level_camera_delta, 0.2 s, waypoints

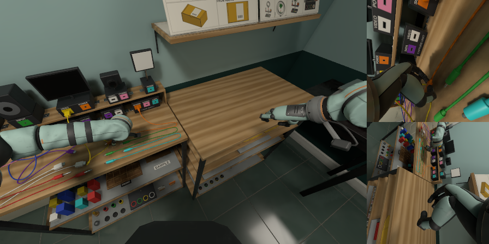R 294 338 295, 16 90 40, -93 0 37, 14, tips 14 20 91, 14 58 92, 6 36 62. L -332 533 343, -37 90 -24, 54 0 -84, 2, tips 15 -29 90, 15 -50 91, 5 -37 53. Base. Head 0 41. Camera 1365, 0 75 66, 100 0 0

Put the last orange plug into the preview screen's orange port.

R501500500500500500501t500500500i500500500m500500500 L506495504500500500498t500495498i500504498m500500500 B500500500
